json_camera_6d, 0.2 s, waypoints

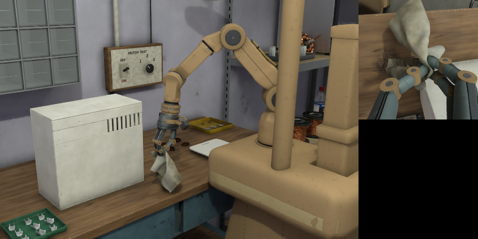R -45 100 1250, -14 98 16, -73 1 -68, 0, tips 0 6 119, 10 15 121, -10 12 124. Camera 578, 0 -96 -28
{"arm": {"position": [-0.045, 0.100, 1.250], "rotation": [0.664, 0.213, -0.716, -0.735, 0.011, -0.678], "gripper": 0.000, "thumb": [0.000, 0.006, 0.119], "index": [0.010, 0.015, 0.121], "middle": [-0.010, 0.012, 0.124]}}

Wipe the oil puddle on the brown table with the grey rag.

{"arm": {"position": [-0.045, 0.100, 1.250], "rotation": [0.665, 0.213, -0.716, -0.735, 0.011, -0.678], "gripper": 0.000, "thumb": [0.000, 0.026, 0.102], "index": [0.010, 0.004, 0.116], "middle": [-0.010, -0.016, 0.109]}}
